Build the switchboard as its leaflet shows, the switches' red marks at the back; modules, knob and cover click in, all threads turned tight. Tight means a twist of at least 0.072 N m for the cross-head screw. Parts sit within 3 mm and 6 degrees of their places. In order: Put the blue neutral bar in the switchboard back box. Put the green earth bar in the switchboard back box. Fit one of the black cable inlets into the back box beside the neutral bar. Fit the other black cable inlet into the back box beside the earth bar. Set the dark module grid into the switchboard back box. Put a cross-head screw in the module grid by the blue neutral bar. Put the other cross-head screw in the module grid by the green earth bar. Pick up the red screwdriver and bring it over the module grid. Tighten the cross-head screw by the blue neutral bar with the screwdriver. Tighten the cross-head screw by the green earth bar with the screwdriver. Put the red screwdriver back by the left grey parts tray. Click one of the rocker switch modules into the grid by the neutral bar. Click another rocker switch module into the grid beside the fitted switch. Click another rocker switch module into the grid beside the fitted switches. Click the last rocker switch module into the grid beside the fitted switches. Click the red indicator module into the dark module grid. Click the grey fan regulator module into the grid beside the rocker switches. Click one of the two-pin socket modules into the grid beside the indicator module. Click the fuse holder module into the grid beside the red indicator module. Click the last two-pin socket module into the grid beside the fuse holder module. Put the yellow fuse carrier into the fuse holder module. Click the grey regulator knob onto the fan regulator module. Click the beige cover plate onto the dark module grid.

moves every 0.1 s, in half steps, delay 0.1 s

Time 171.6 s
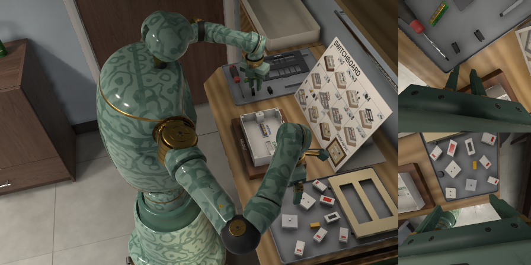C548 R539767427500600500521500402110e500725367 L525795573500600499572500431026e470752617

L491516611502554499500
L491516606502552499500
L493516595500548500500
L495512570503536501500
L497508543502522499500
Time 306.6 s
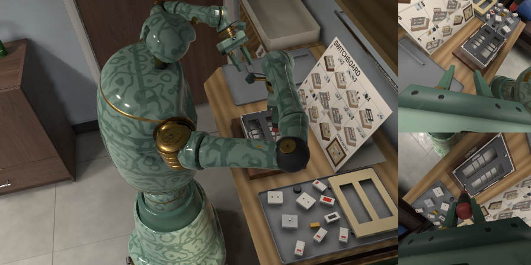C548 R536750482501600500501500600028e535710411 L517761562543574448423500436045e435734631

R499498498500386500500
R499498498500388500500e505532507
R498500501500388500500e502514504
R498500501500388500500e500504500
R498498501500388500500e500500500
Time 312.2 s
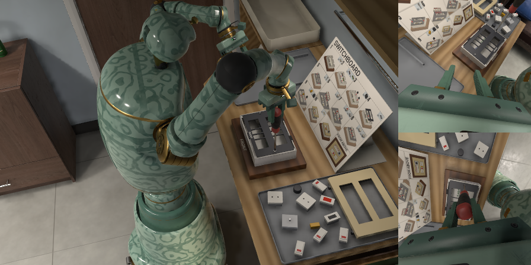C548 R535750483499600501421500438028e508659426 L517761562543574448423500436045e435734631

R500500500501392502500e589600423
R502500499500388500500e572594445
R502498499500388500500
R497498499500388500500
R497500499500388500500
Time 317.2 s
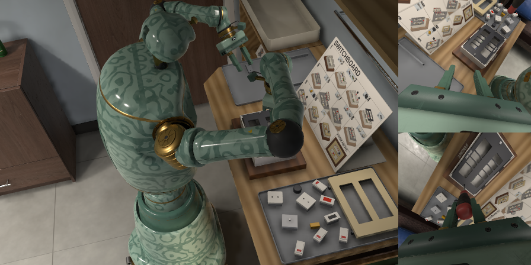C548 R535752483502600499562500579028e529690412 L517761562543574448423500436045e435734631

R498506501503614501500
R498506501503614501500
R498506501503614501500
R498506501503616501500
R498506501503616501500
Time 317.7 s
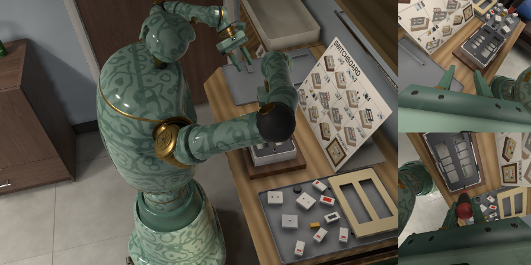C548 R535752483500600498599500486028e524679415 L517761562543574448423500436045e435734631

R500504500502614499500
R500504500502614499500
R500506500502614499500
R500506500502614499500
R500506500500614500500
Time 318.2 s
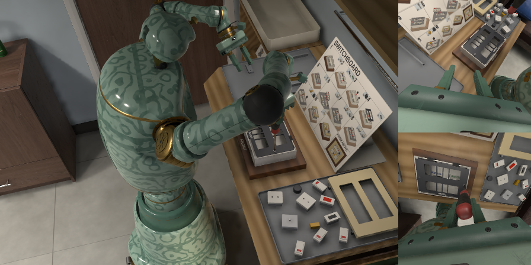C548 R535752483498600499537500407028e517669419 L517761562543574448423500436045e435734631

R501506502500616500500
R500504500499616498500
R500504500499614498500
R500506500499614498500
R500506500499608498500
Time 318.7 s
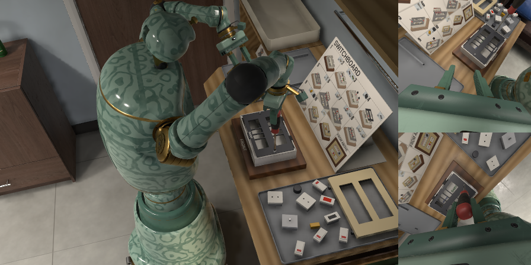C548 R535752483498600501438500421028e508659428 L517761562543574448423500436045e435734631

R499506498499568498500
R499506498500526500500
hold
hold
R499494498
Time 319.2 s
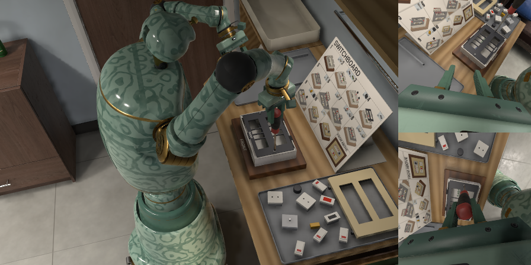C548 R535752483499600502417500444028e504656432 L517761562543574448423500436045e435734631

R499486498500492500500e504506483
R497486499498452501500e540536450
R498494501500410500500e576572424
R500500500500392500500e589598424
R502500499500390500500e572592445
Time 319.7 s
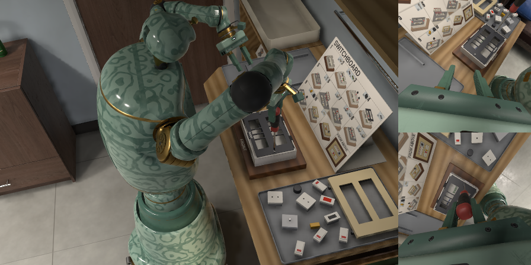C548 R535750483498600500459500409028e517669418 L517761562543574448423500436045e435734631

R502500499500390500500
R500500500500388500500
R497500499500388500500
R497500499500388500500
R499500498498388501500
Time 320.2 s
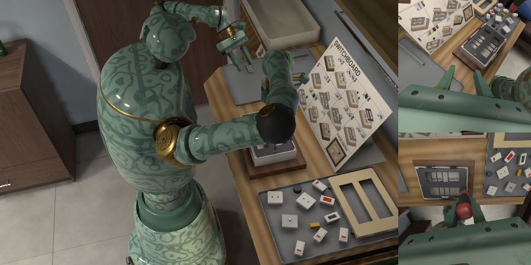C548 R535750483499600500558500419028e526684412 L517761562543574448423500436045e435734631

R500500500498388501500
R498500501500388500500
R500500500500388500500
R499500498500388500500e513534501
R500500500500388500500
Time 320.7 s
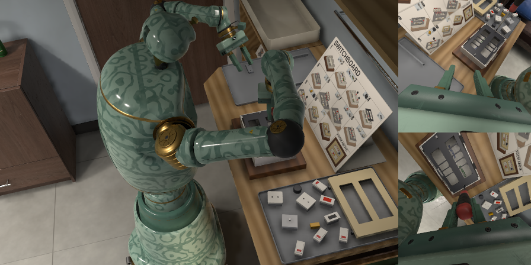C548 R535750483500600499600500509028e531695411 L517761562543574448423500436045e435734631

R498498501500388500500
R498498501500386500500
R500500500500388500500
R500500500500388500500
R500500500499388498500
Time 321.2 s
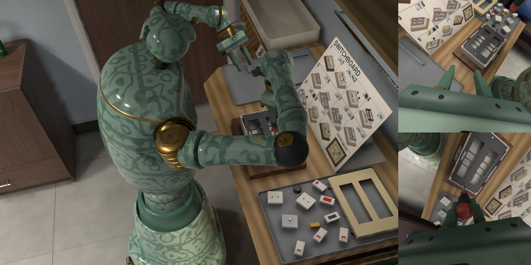C548 R536750483501600500541500591028e534706411 L517761562543574448423500436045e435734631

R497500499499388498500
R497500499500388500500e509552507
R498500501500392500500
R500500500500422500500
R500498500500456500500e500502500
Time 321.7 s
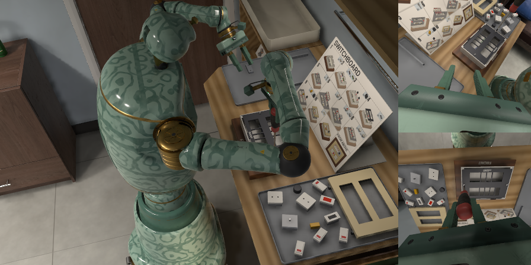C548 R536750483501600501450500587028e536717413 L517761562543574448423500436045e435734631

R498498501500482500500
hold
hold
R499500498500500500500
hold
R499498498
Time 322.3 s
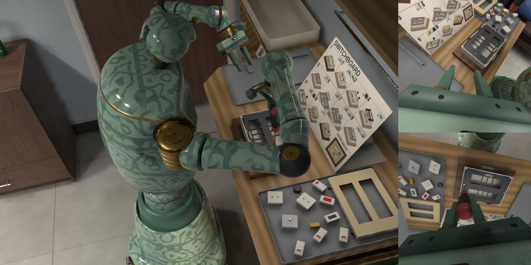C548 R536750483501600501443500582028e536716413 L517761562543574448423500436045e435734631

hold
R502502499
R499506498
R499508498
R500508500
R500506500
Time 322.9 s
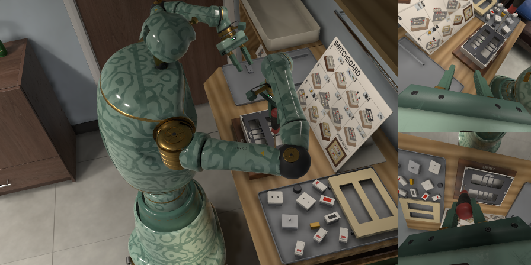C548 R536752483501600502444499583028e536718413 L517761562543574448423500436045e435734631

R497506499
hold
hold
hold
R500506500498510501500
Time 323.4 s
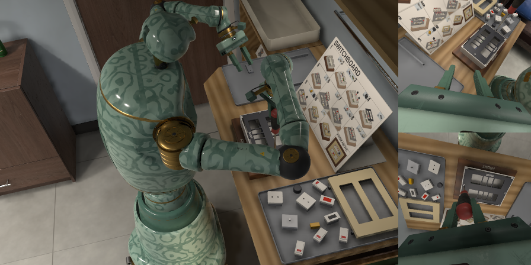C548 R536752483502600502444500583028e536718413 L517761562543574448423500436045e435734631

R499510498500528500500
R499512498500542500500
R500512500498548501500
R500514500498548501500
R500514500498548501500
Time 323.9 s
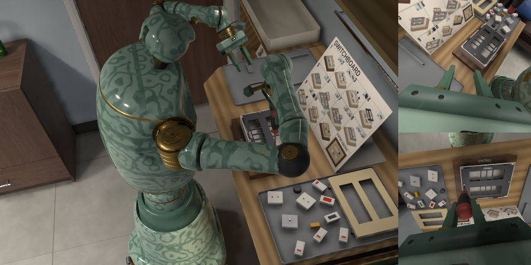C548 R536752483502600501476500597028e536713412 L517761562543574448423500436045e435734631

R499514498500548500500
R499514498500548500500
R500514500500548500500
R502514499501548502500
R502514499501546502500
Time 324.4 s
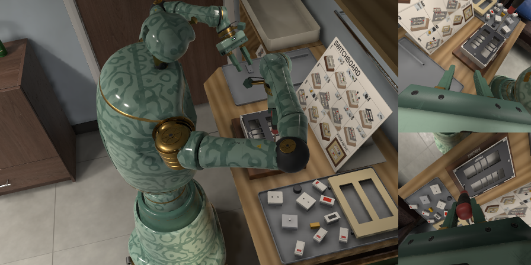C548 R536752483502600500519500598028e535708411 L517761562543574448423500436045e435734631

R499514498500548500500
R499514498500548500500
R500514500500548500500
R500514500500548500500
R500514500500548500500
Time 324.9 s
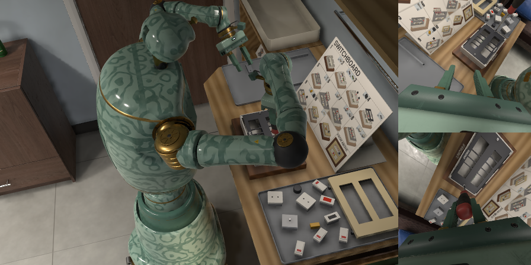C548 R535752483502600499559500581028e533702411 L517761562543574448423500436045e435734631

R502514499501548502500
R502514499501548502500
R499514498500548500500
R499514498500548500500
R500514500500548500500
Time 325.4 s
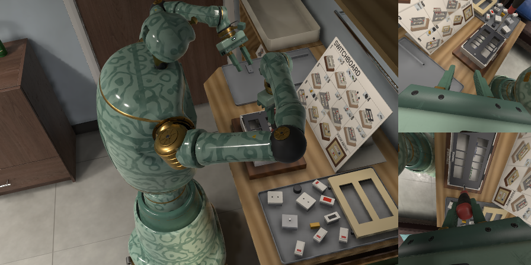C548 R535752483501600498588500548028e532698411 L517761562543574448423500436045e435734631

R500514500500548500500
R500514500500548500500
R501514497500548500500
R501514497501548502500
R501514497500548500500
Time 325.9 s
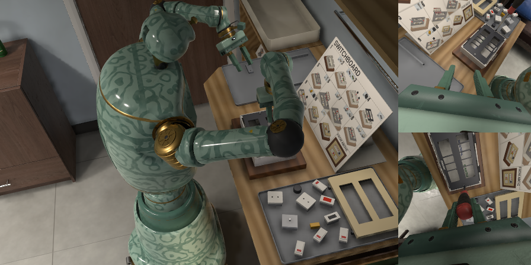C548 R535752483500600498600500507028e530693412 L517761562543574448423500436045e435734631

R500514500500548500500
R500516500500548500500
R502514499500542500500
R501514497500530500500
R501514497500520500500
